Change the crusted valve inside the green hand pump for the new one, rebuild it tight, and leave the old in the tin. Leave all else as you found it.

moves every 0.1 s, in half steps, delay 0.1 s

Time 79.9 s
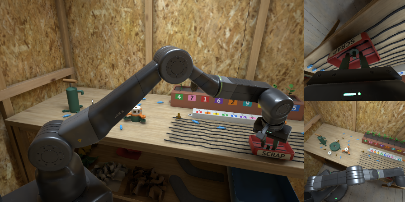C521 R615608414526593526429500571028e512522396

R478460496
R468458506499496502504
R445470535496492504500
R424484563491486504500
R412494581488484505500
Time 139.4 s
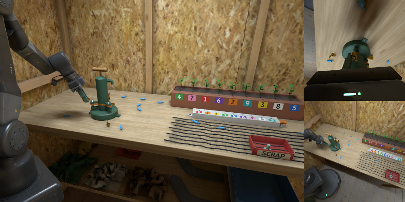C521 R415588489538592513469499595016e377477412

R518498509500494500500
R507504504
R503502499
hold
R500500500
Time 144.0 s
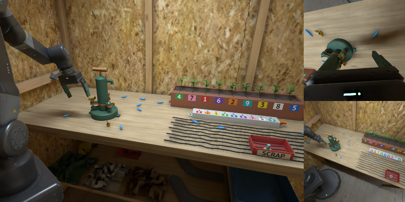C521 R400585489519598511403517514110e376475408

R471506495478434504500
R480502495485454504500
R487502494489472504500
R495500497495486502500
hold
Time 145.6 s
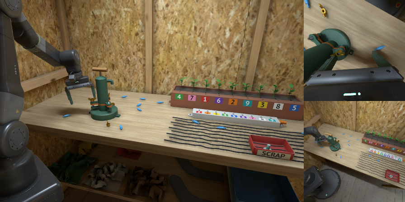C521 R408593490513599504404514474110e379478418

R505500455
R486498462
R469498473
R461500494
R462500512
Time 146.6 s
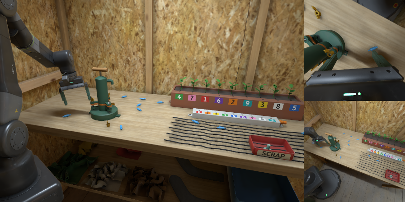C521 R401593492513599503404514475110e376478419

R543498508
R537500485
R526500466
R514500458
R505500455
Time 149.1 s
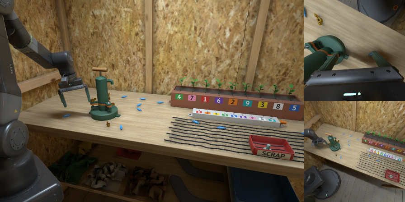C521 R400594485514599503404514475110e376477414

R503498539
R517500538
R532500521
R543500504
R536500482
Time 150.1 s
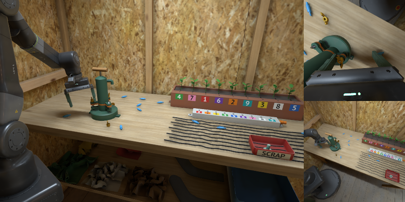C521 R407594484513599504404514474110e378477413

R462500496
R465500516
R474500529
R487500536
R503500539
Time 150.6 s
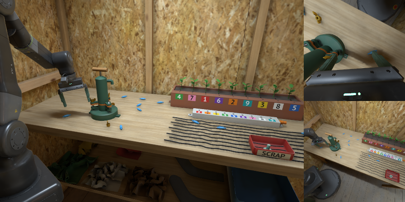C521 R400594487514599503404514475110e376478416

R519500538
R532500521
R543500504
R535498488
R525500481
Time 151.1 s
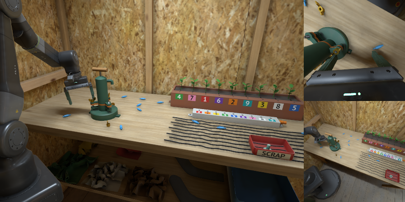C521 R406594492513599504404513474109e378479420

R515500483
hold
hold
R503498495
R498492499
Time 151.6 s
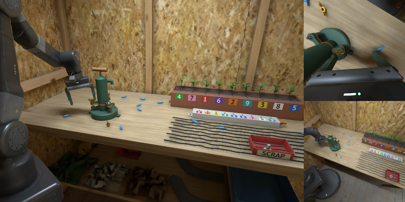C521 R406594492512599504405513472109e378479419

R499480502
R501464494501504498460
R500456473504498502460
R505456445504492504460
R521464419509484509500
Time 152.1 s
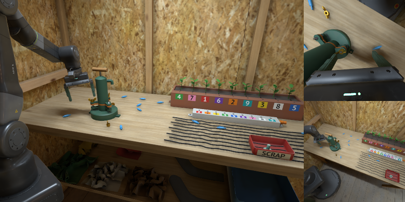C521 R407585487511599506405512471110e378476409

R539478405513476513500
R563488406514474516460
R582496416514474516462
R594518433514472516500
R597542450513470518500
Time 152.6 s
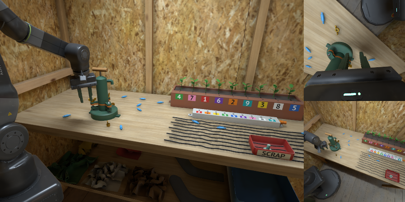C521 R424584464493598520413504450032e381473393

R590566471513470518500
R580580488514472516500
R563580500513478513500
R545568505511482510500
R528548503506488505500
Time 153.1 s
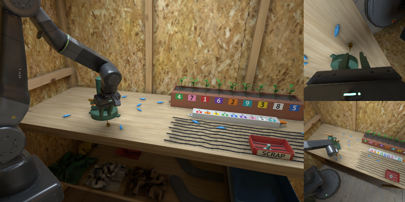C521 R444603461473592528427499432032e404480412

R517528502504492502500
R506512501
hold
hold
R498498499
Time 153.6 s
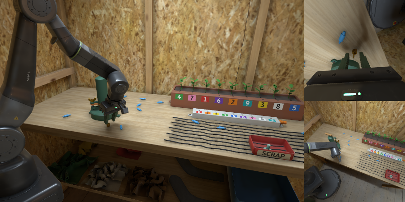C521 R446607462471591529429500429032e409483415

hold
hold
hold
R497498501
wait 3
R494514504500492500500
R489526508500486500500
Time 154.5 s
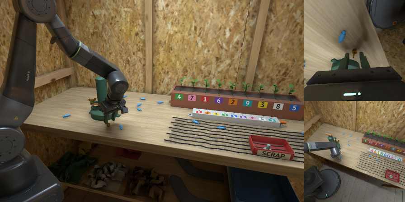C521 R445608462471591528431500428032e409483416

R489528508
R491522504
hold
R497502501
R498498499
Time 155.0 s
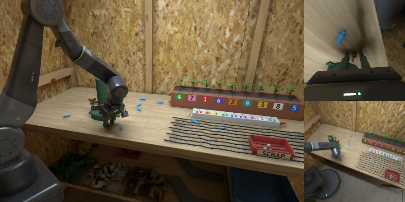C521 R444613464470591527434500425032e412485419

R498498499500498500468
hold
hold
hold
hold
hold
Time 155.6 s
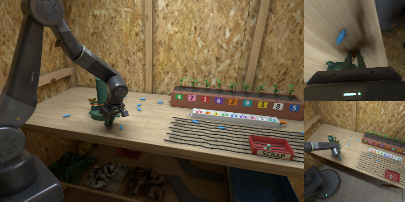C521 R444613464469591526434500424016e412485419

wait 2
R498482499
R501462503502502501500
R513438527502506501500
R523420552500510500500
R515412572500514500500
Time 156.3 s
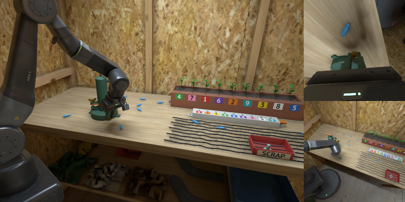C521 R446600470470591528431500427016e407482416

R497416577500516500500
R478432565500514500500
R467454548500510500500
R474484529502506501500
R486506515
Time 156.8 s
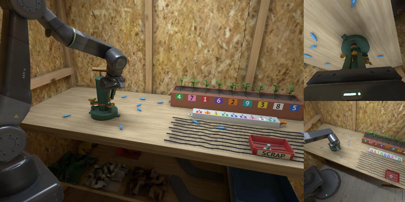C521 R442586485473591531424500435016e400480415

R496510504
hold
hold
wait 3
R499502497
R499506497
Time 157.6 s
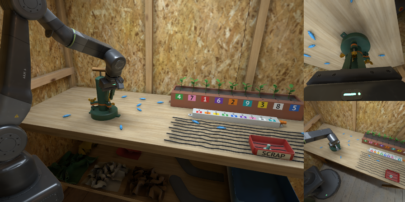C521 R441587486473591531424500435016e400480416

R502506496
hold
R501500498
R499500502
hold
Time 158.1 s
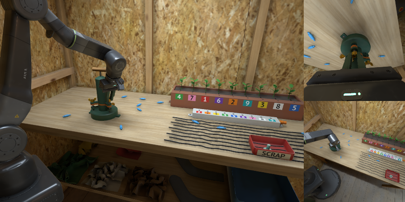C521 R442588485473591531424499435016e401481417

R497500501
R496500500502502501500
R495500497
R498500495500500500500
hold
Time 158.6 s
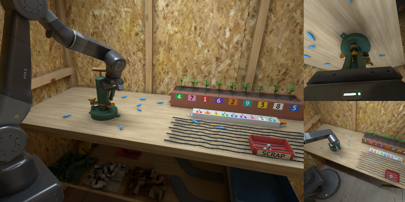C521 R441589485473591532423499436016e400481416

R501502498
R500504500
R500506500
R498506499
hold
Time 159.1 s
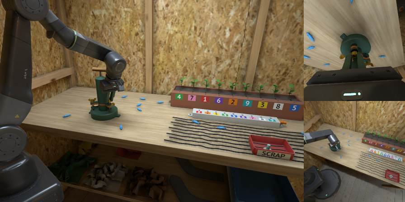C521 R442590486473591531423499436016e401481417

hold
R500498500500500500512
hold
hold
hold
hold
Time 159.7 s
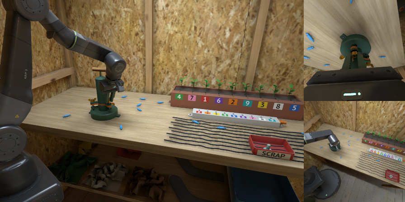C521 R442590486473591531423499436028e401481417

hold
R499496497
R502486492
R506474487500502500540
R515466483496516503540
R522468478489534504540
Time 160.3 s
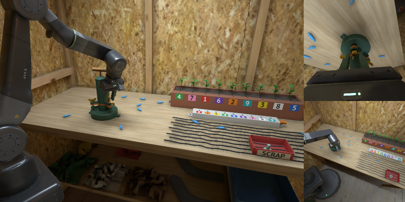C521 R444586484474591532420498439040e400480415

R530482475481556506540
R533496474475576510540
R534506472472584511530
R531508473473586509500
R531508473473588509500
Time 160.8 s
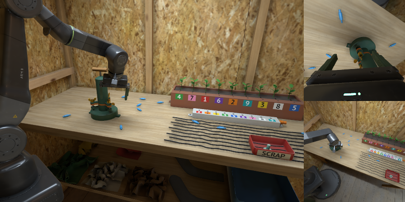C521 R452584478484595526401485495110e399479413

R531508473472586511500
R528508476475576510500
R521506479479564507500
R514504485485546504500
R507502490490530502500
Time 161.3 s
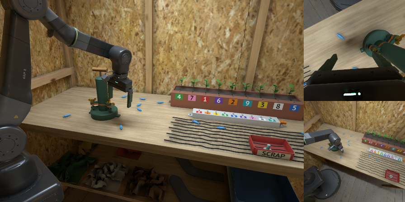C521 R459586472490599512424485563110e402481415

R503500495495514502500
hold
hold
hold
R492508521
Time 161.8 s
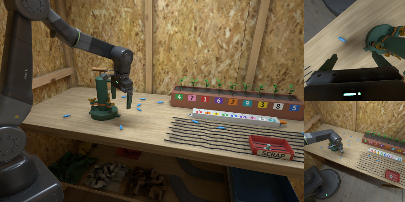C521 R460587471490599509430486570110e403481416

R485520539
R487528527
R492526498
R489516477
R480506468
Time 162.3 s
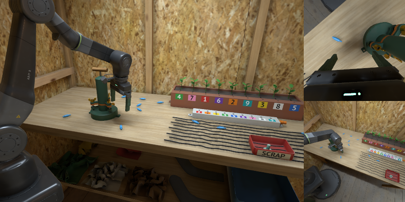C521 R457593474490599509430486570110e404482419

R471500470
R465500476
R461498494
R463498515
R478500531
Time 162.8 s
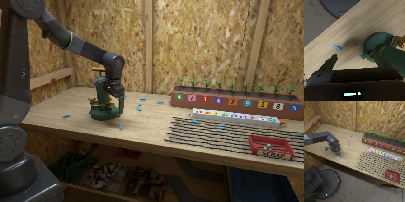C521 R448593472490599509430486570109e398480416

R492500538
R512500538
R528500534
R538500517
R541498503
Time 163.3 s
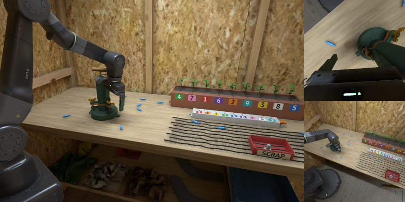C521 R451593479489599509430486570110e402483421

R538498481
R529500461
R504498457
R483498462
R471498470
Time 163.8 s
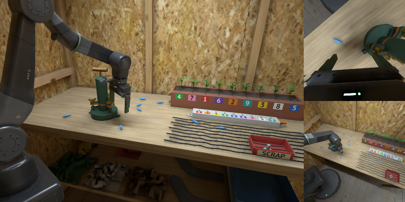C521 R455593472490599510430486570110e403482418

R462500477
R459498497
R463498520
R481500533
R498500539
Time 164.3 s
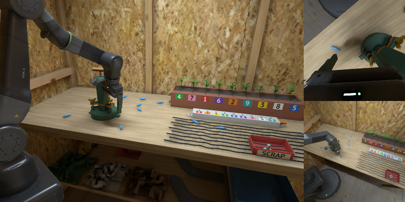C521 R448593473490599509430487570110e398480417

R517500538
R530500533
R538500514
R541498498
R535498475
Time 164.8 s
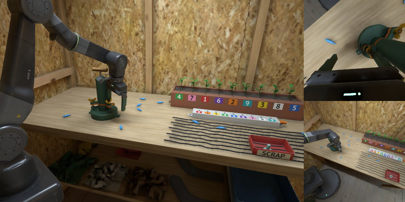C521 R454593480490599510430486570110e403483422

R523500458
R499498457
R481498462
R467498472
R460500482
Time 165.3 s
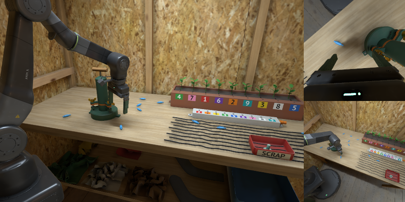C521 R454593470490599510430486570110e401481417

R461500503
R467500521
R483500534
R503498539
R521498538
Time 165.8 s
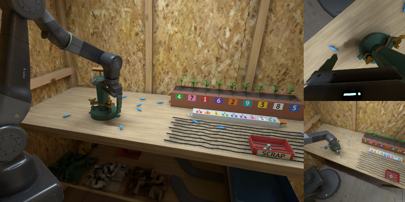C521 R447593475490599509430486570110e399481418

R534500530
R539500511
R539500493
R530498471
R514498458
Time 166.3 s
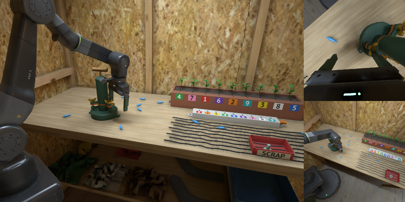C521 R456594477490599510430486570110e404483421

R495498457
R479498462
R466498474
R460500487
R461500507
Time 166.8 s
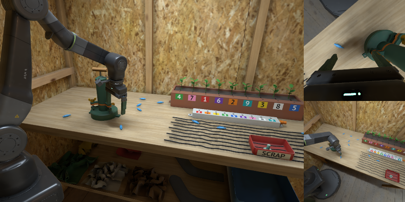C521 R451594470490599510430486570110e400480416

R469500527
R487500536
R507498539
R526498538
R534500526
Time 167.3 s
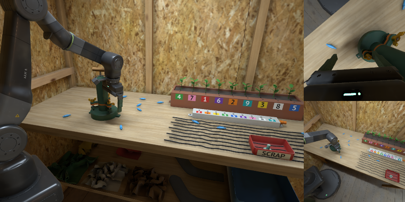C521 R449594478490599509429486570110e400482420

R539500506
R538500488
R528500467
R510498458
R492498458
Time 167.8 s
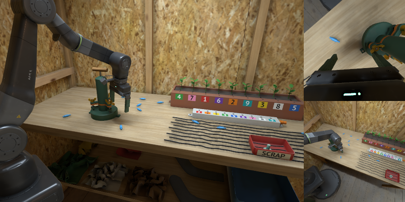C521 R457594475490599510430486570110e404483420

R476498463
R471498472
R471500474
R474500476
hold
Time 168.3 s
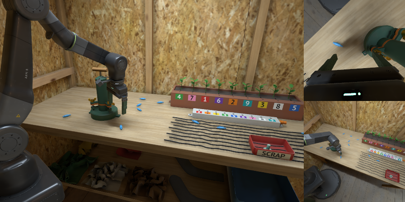C521 R454594471493599512434486574110e400480416

R481500479
hold
hold
R492498494
R499492502
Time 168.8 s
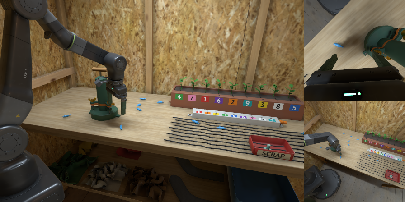C521 R454594471492599511434486574110e400480416

R501480503498486504500
R498462499
R504444479
R513438460
R523446445
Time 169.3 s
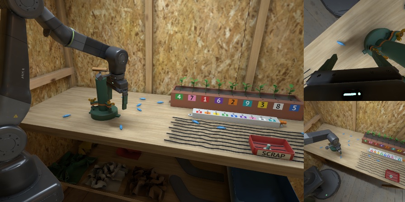C521 R456583467491599510430486571110e399479411

R526458444
R521470454
R513480470
R504490487
hold
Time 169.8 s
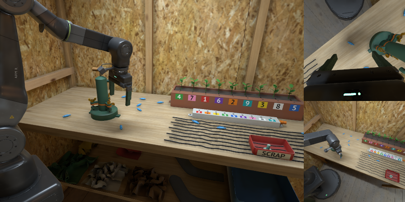C521 R461576457490599510430486570110e397477405

hold
hold
hold
hold
hold
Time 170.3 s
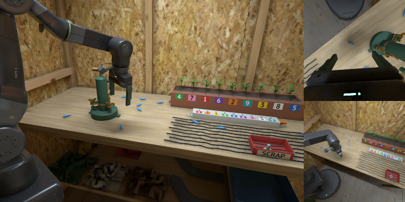C521 R461576457490599510430486570110e397477406

hold
hold
hold
hold
hold
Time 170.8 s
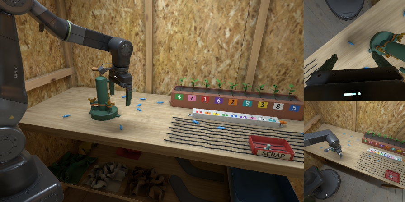C521 R461576457490599510430486570110e397477406

done
